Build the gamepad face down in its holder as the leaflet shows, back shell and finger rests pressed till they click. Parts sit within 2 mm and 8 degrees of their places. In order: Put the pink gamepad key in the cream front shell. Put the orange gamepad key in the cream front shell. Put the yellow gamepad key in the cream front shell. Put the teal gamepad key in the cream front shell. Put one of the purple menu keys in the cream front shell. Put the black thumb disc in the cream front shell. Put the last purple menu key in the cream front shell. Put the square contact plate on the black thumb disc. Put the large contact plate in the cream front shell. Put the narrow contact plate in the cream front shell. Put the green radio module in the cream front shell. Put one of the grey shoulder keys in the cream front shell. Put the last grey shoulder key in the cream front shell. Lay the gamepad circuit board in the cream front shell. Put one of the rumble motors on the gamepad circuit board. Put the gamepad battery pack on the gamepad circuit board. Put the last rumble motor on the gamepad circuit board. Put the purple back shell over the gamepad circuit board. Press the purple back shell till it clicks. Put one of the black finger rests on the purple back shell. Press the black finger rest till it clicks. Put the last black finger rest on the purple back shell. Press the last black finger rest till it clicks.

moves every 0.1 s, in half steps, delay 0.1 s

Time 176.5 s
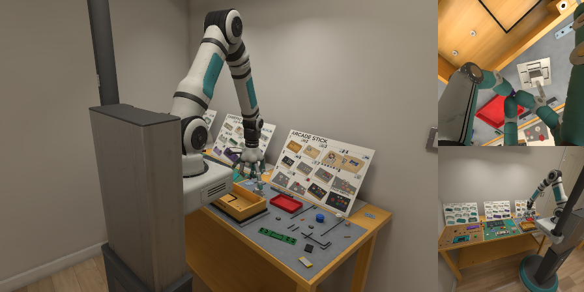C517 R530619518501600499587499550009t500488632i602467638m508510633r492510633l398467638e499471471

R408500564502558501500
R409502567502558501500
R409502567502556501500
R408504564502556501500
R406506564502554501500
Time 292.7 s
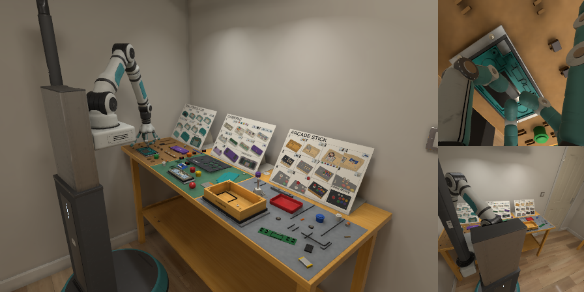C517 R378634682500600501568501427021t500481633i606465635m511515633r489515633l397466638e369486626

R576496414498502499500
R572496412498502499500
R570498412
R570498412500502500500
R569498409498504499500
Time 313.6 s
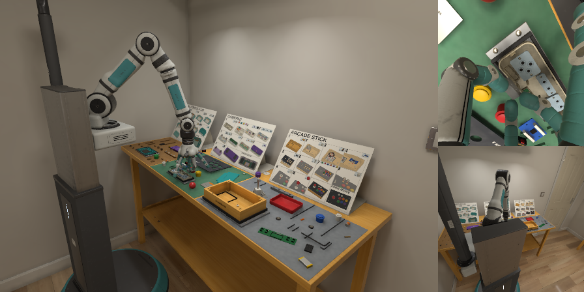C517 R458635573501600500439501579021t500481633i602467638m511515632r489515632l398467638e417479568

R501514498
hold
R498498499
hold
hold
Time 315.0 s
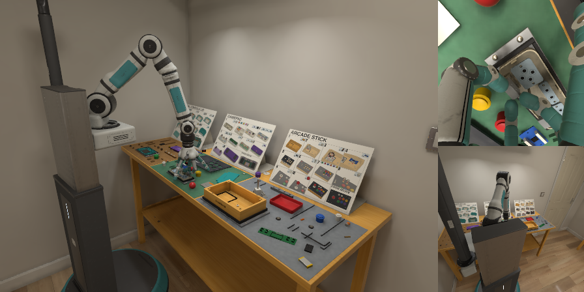C517 R458639573501600499439501579021t500481633i602467638m511516632r489515632l398467638e420481568

R498504499
hold
R498500499
hold
R498500499
hold
R498500499m500498499r501499500
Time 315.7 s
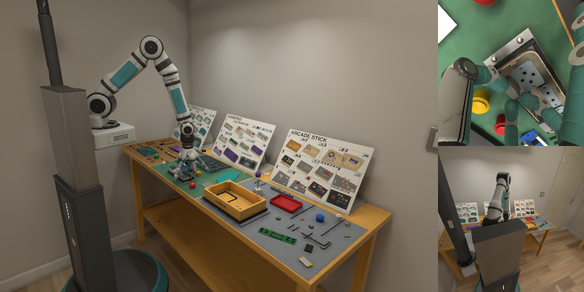C517 R458640573501600499439501579021t500481633i602467638m511516632r489515632l398467638e421482568

hold
R498500499
hold
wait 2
R499500497
R499502497m499499499
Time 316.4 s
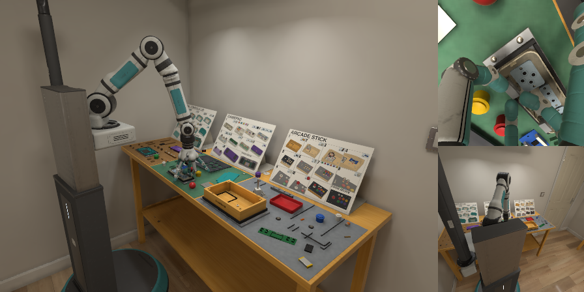C517 R458640573501600499439501579021t500481632i602467638m512515632r489515633l398467638e421483568

Rt500501500r500499500
Rt500499500m500501500r499500500
Rm501501500r499501500
Rt500498500
Rt500497500i504499497m502503500r498503500l495499497
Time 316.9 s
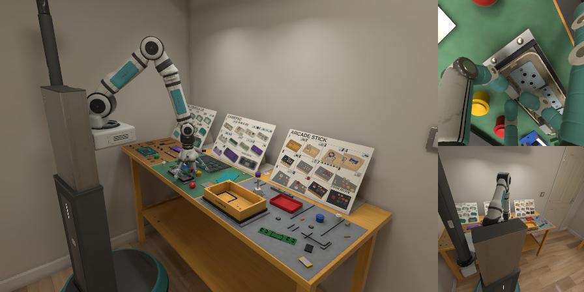C517 R458641573501600499439501579023t500481633i602467638m512516632r489516633l398467638e421483568

Ri507498494m501502500l492497494
Ri508497493l492497493
Ri507498494l494498494
R498496499
R498492499i503499498l498499498
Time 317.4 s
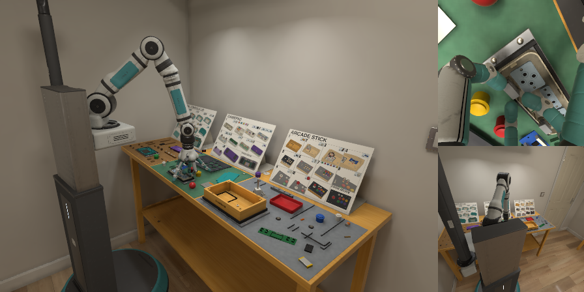C517 R458641573501600499439501579028t500478632i611464631m513518632r487518633l392465634e421483568

R498486499l495498495
R498480499
R498476499
R498474499l497500498
R498476499l497500498
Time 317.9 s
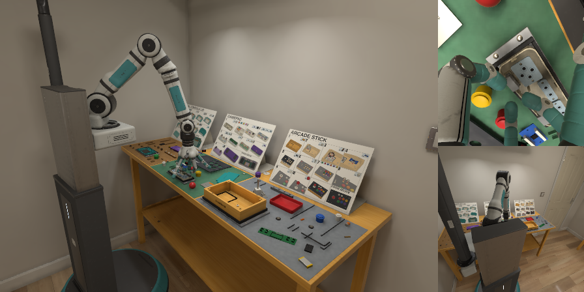C517 R458636573501600499439501579028t500478632i613463629m513518632r487518633l391464633e418480568

R498478499l496499496
hold
hold
Rl496499496
Rl496499496
R498496499t500498500m501502500r499501499
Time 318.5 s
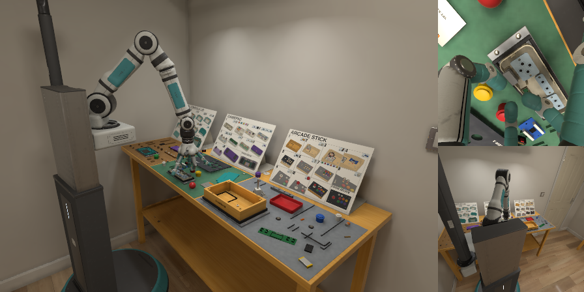C517 R458633573501600499439501579028t500478632i613463629m513518632r487518633l390465632e415478568

R498486499t500497500r499502499
R498476499t500498500
R498472499m501501500r499501500l496498496
R498476499
R499486497l497499497
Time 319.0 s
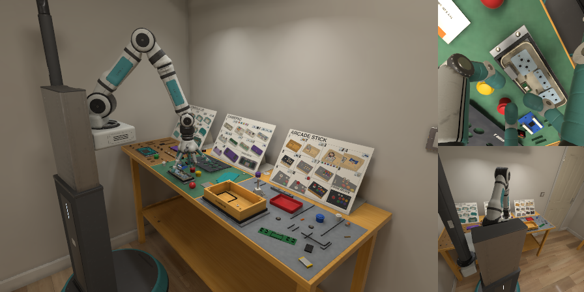C517 R458628573501600499439501579033t500475633i613463629m514519632r486520632l389464631e412475567

Rl500500499
R498498499
Rl499499499
Rl498499498
B500497500
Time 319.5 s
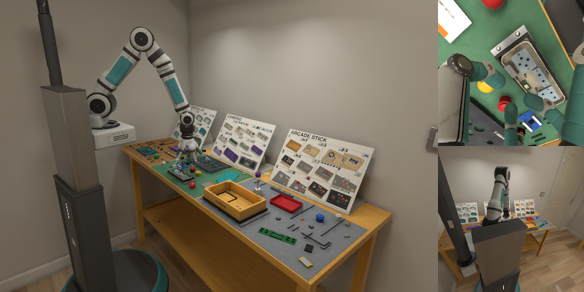C517 R458627573501600499439501579033t500475633i613463629m514520632r486520632l390464632e411474567

Rl498500498 B499491500
B498485500
B497479500
B496474500
B495468500
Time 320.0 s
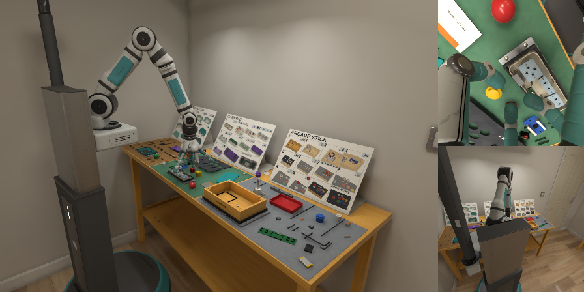C517 R462627567501600499439501579033t500475633i613463629m514520632r486520632l387464629e415474563

B494463500
B494458500
B494454500
B493450500
B492447500
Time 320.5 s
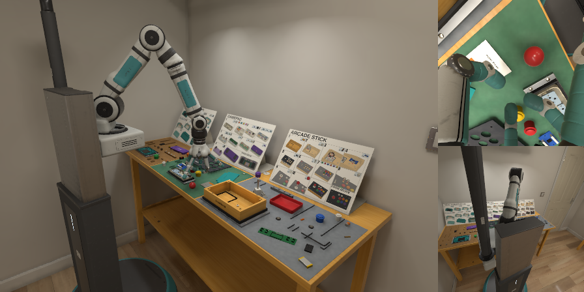C517 R476627549501600499439501579033t500475633i613463629m514520632r486520632l387464629e428474546

B492444500
B492441500
B491438500
B490437500
B491436500
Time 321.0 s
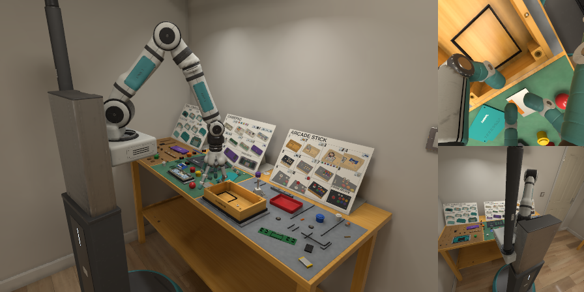C517 R496627524501600499439501579033t500475633i613463629m514520632r486520632l387464629e447474521

B491436500
B491437500
B491438500
B491439500
B491440500
